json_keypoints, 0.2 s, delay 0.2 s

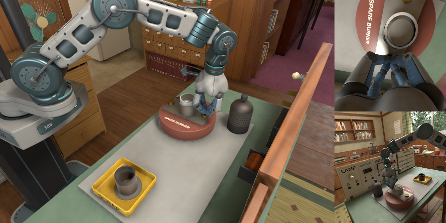R 601 302 102, -8 2 -100, 61 79 -3, 1, tips 0 -11 155, 10 0 155, 0 10 155, -10 0 155. Camera 767 -296 584, -37 69 -63, 89 46 -3
{"arm": {"points": [610.6, 299.4, 221.4, 595.0, 293.4, 102.1, 608.0, 310.2, 101.4], "thumb": [0.0, -10.7, 154.8], "index": [10.2, 0.0, 155.3], "middle": [0.0, 9.6, 155.4], "ring": [-9.9, 0.0, 155.0]}}

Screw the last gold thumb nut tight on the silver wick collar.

{"arm": {"points": [610.6, 298.5, 213.3, 590.4, 300.9, 94.6, 610.3, 299.7, 92.9], "thumb": [0.0, -5.5, 152.0], "index": [-0.5, 0.0, 149.2], "middle": [0.0, -2.5, 149.1], "ring": [0.8, 0.0, 149.2]}}
